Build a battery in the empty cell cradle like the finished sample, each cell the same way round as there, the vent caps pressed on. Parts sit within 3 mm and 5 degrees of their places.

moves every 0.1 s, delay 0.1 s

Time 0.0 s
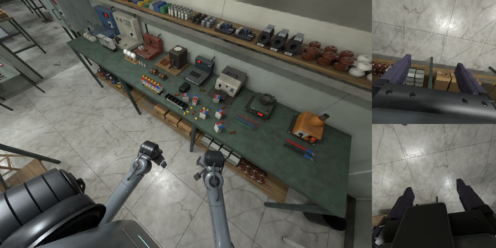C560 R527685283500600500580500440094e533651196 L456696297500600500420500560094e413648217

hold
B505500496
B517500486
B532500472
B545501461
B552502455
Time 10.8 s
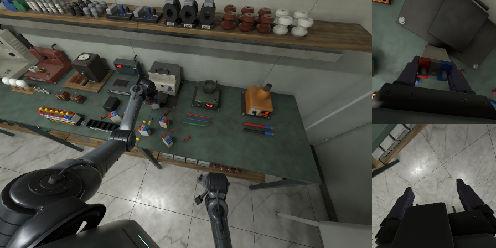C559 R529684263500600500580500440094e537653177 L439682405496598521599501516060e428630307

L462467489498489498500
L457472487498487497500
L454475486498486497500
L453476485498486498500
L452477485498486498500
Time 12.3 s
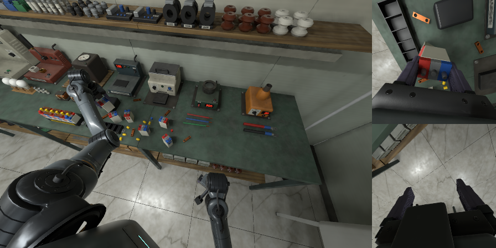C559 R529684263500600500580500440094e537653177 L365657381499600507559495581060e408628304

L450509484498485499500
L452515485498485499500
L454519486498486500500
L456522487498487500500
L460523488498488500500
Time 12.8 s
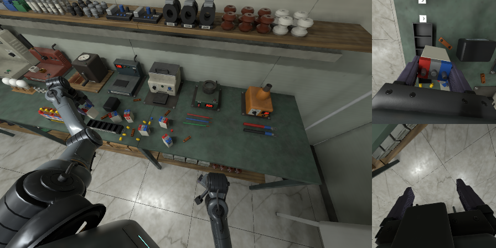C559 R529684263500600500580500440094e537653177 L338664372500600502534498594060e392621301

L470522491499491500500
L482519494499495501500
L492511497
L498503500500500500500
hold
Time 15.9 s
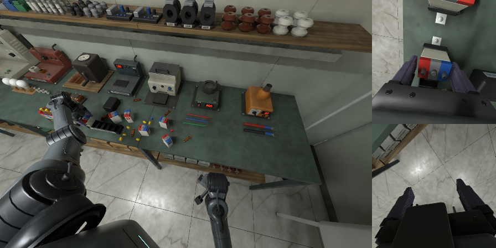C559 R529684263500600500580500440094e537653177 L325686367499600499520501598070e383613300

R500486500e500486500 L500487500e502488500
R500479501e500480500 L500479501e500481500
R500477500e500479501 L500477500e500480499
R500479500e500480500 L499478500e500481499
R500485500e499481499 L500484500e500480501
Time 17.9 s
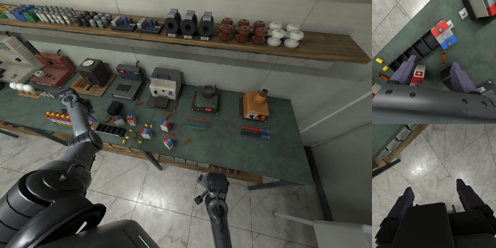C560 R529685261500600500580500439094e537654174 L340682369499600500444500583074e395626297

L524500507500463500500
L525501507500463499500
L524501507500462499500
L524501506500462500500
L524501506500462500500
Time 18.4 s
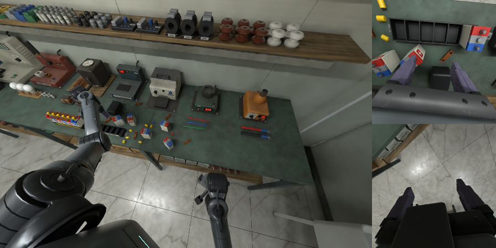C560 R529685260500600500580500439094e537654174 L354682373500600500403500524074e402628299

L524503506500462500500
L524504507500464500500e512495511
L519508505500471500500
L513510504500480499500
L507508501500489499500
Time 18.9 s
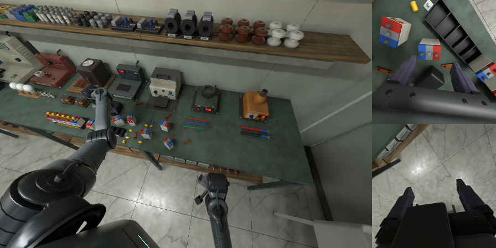C560 R529685261500600500580500439094e537654174 L366684376499600500409500458074e408627303

hold
hold
hold
hold
L502510499
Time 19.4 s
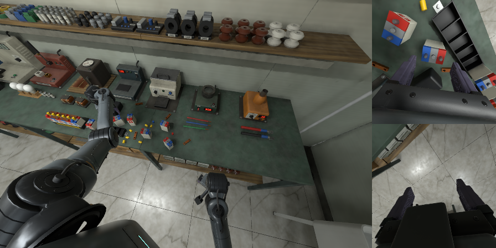C560 R529685261500600500580500439094e537654174 L368686377500600500414500449074e410627304

L504519498500501501500
L504523498
L501522499
L499521500
L500519500500500500460
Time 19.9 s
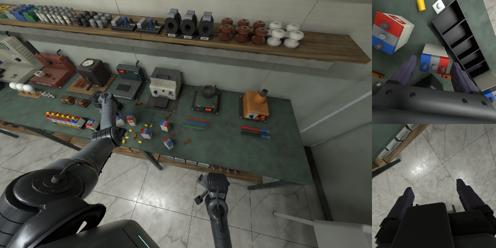C560 R529685261500600500580500439094e537654174 L369696376500600500414500450074e413628304

L501511500500500500460
L500503500500500500460
L500500501
L500500500500500500460
L500500500500500500490
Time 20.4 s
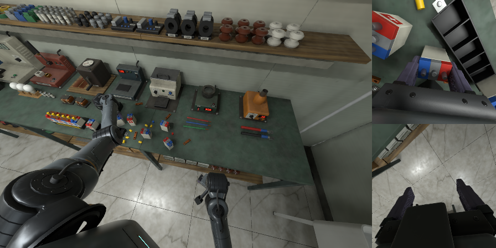C560 R529685260500600500580500439094e537654174 L369701376499600500414499450060e414627305

L500498500500500500490
L500487500500500500490
L499474500
L495464501500505500500
L492460499500512500500
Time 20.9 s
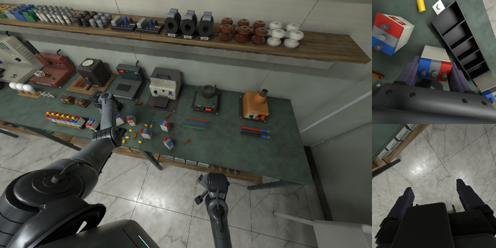C560 R529685260500600500580500439094e537654174 L369696376500600500414500450060e413628304

L487466496500524500500
L483476494500534500500
L481483493500538500500
L480485493500539500500
L479486493500539500500
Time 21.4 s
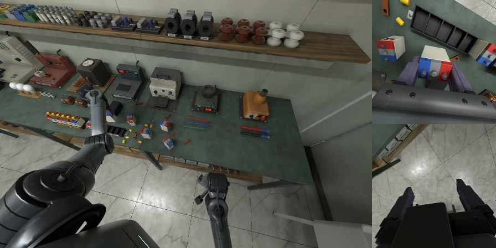C560 R529685260500600500580500439094e537654174 L361680373500600500400500504060e405630298

L479487494500538500500
L480488494500538500500
L480488493500538500500
L480488492500538500500
L480487493500538500500
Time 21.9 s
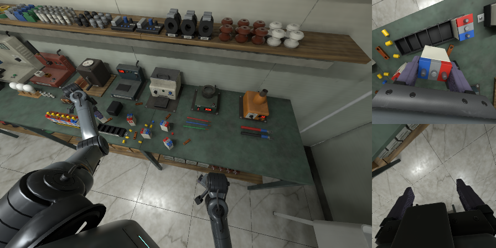C560 R529685260500600500580500439094e537654174 L351674369500600500424500566060e400630295

L480487494500539500500
L480488493500539500500
L480491493500538500500
L481495493500536500500
L486502495501527500500
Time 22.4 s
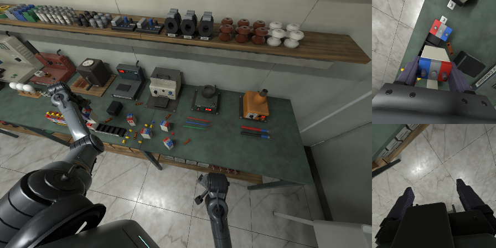C560 R529685260500600500580500439094e537654174 L339668365500600500496500600060e395628294

L491509497501518500500
L496507499500509500500
hold
L499498501
hold
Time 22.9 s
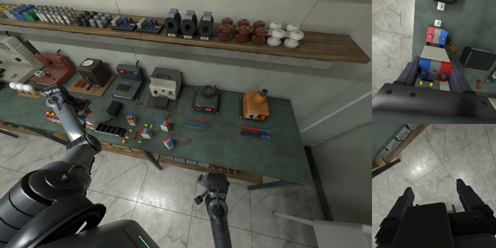C560 R529685261500600500580500439094e537654174 L336671363500600500520500598060e393627294

hold
hold
hold
L499498500
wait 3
L500507501
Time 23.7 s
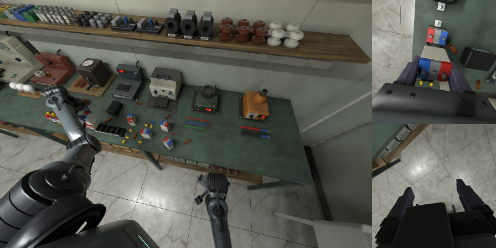C560 R529685260500600500580500439094e537654174 L336671363500600500519500598060e393627294

L501518501
L501529500
L500534500501501500500
L500531500
L500524500500500500500
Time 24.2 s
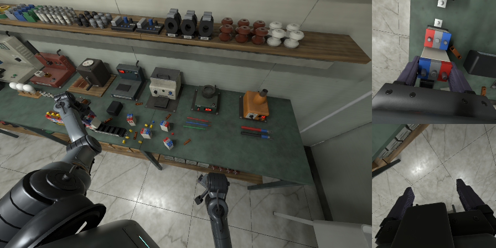C560 R529685260500600500580500439094e537654174 L336685363500600501520499598060e393628293

L499515501
L499510501
L499509500e503501501
L500511500
L501514501
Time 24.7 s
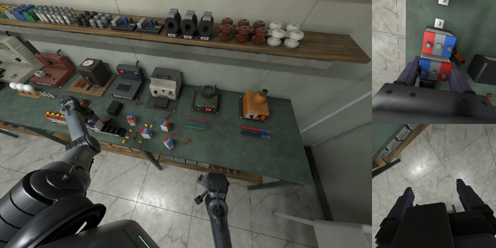C560 R529685260500600500580500439094e537654174 L336694363500600501520499598060e392627293

L500515500
L500510500
hold
hold
L500501500500500500510
hold
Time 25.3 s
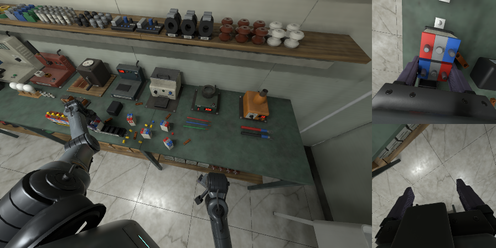C560 R529685260500600500580500439094e537654174 L336699363500600500520499598060e392626294

hold
hold
L500498500
L500488500
L500477500
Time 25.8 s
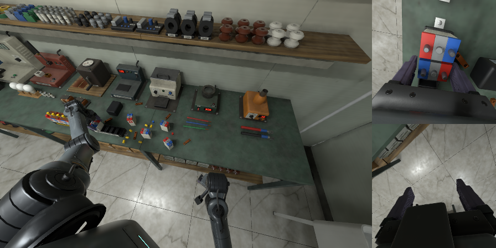C560 R529685260500600500580500439094e537654174 L336699363500600500520499598070e391626294

L501468500
L504464499500500499460
L520476493499499496460
L538494487498499492460
L548509483498500489500
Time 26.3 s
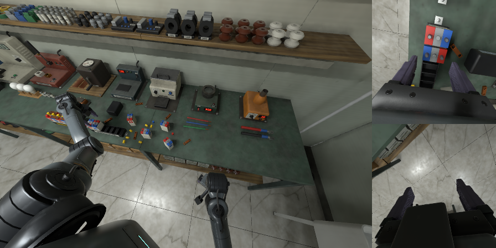C560 R528685261500600500580500439094e537654174 L339684362502600501519499598070e396630292

L548515483497500489500
L548517484497499489463
L548517484497499489500
L549517484498499489500
L547517484498499490500
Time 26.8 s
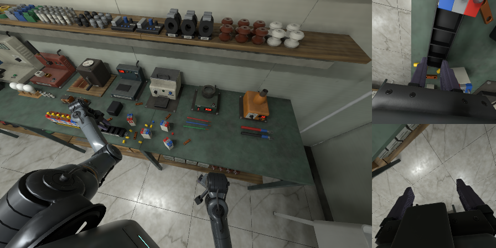C560 R529685261500600500580500439094e537654174 L366691353522598497518499598027e413641287

L544519485497499491500
L539521487497500491500
L527522491499500494500
L515520495500500497500
L505512498
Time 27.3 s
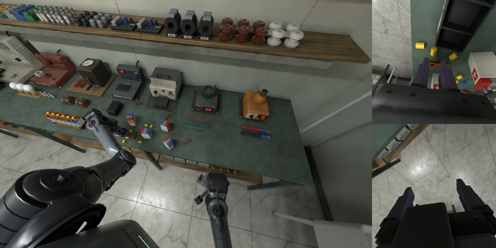C560 R529685261500600500580500439094e537654174 L387702346537593494517500599024e427646282

hold
hold
L500500500
hold
hold
L500509500
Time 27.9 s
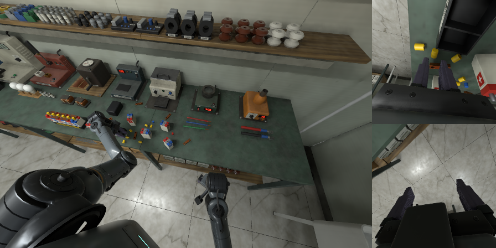C560 R529685260500600500580500439094e537654174 L389705345538592494517500599024e428646282

L499518499
L499521499499500499500
L500519500
L500514501
L500509500501500501476
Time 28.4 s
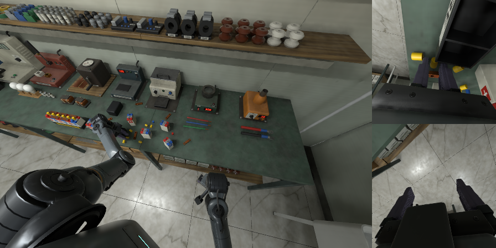C560 R529685261500600500580500439094e537654174 L389713345539592493517501599024e425646282

L500507500
hold
hold
hold
hold
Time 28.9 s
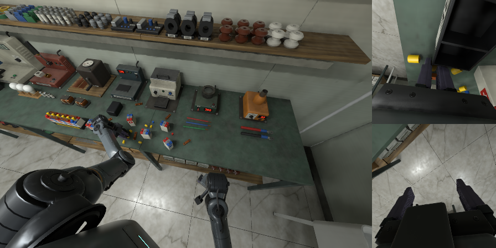C560 R529685261500600500580500439094e537654174 L389714346538592494517499598014e425646282

L499505495
L499494495
L499481496
L498467500500500501500
L496461503501499504500
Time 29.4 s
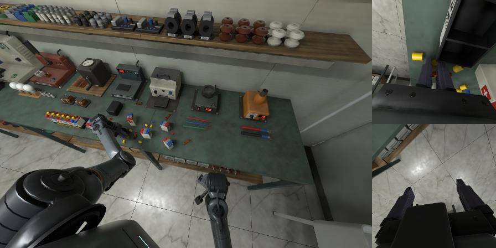C560 R529685260500600500580500439094e537654174 L388710345538592494517500599014e427646281

L482469505506496515500
L468479508512493527500
L461484510515494533500
L460485511517496534500
L459484512519500534500e460505442
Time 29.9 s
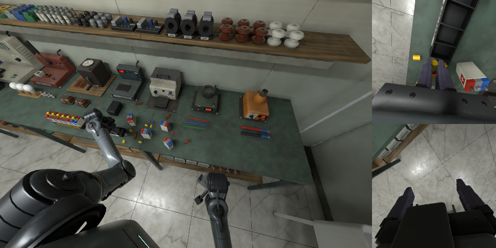C560 R529685260500600500580500439094e537654174 L376695349502599510511490599014e426651269

L460483512519504533500e447496443
L461482512519509532500e438485448
L462481513519513531500e438476456
L464480513518518530500e449474466
L467481513516522528500
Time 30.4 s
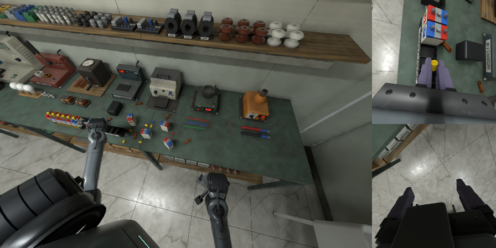C560 R529685260500600500580500440094e537654174 L355685356450574546534468588014e396646241

L468485512513526525500
L470488512510530522500
L471491511508533520500
L473494510505534518500
L475496509502536516500
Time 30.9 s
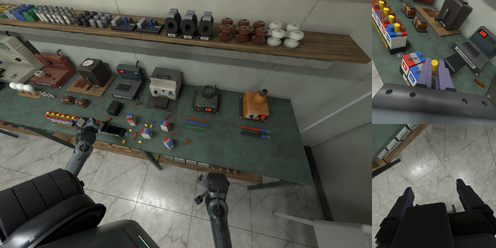C560 R529685260500600500580500439094e537654174 L338678362460537584584478550014e376632231

L477498509499537513500
L480503507496535510500
L483508505494531507500
L489514502495520504500
L495518501498508501500
